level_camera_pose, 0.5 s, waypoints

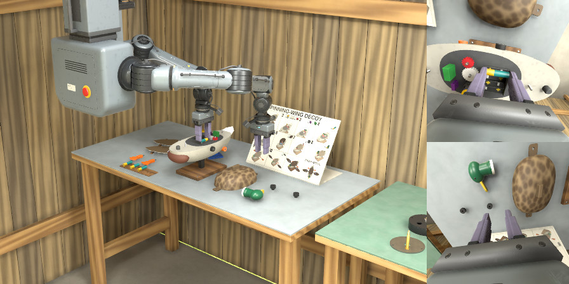R 196 959 2585, 0 100 0, -74 0 67, 33. L -57 962 2772, 0 100 0, -67 0 -74, 48. Base. Camera 1941, 0 34 94, 100 1 0
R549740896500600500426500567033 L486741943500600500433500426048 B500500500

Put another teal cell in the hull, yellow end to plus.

L486737943500600500433499426063
